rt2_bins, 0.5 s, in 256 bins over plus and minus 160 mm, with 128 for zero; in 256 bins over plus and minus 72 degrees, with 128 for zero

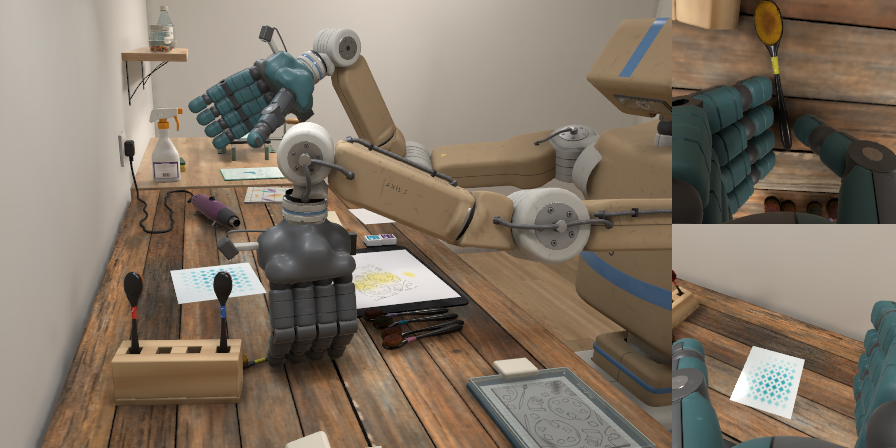R 837 -204 275, 78 32 -53, 38 -92 1, 156, tips 0 -97 180, 43 93 184, 14 93 184, -14 93 184, -43 93 184. L 772 137 27, 1 -1 -100, 10 -99 1, 19, tips 0 24 180, 43 -21 183, 14 -21 183, -14 -21 183, -43 -21 183. Camera 904 857 433, -23 -92 -30, -97 23 3

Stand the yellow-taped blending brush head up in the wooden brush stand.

0 128 128 128 128 128 128 0 128 128 128 128 128 128 128 128 128 128 128 128 128 128 128 128 128 129 128 128 128 236 128 124 128 128 132 128 128 132 128 128 132 128 128 131 128
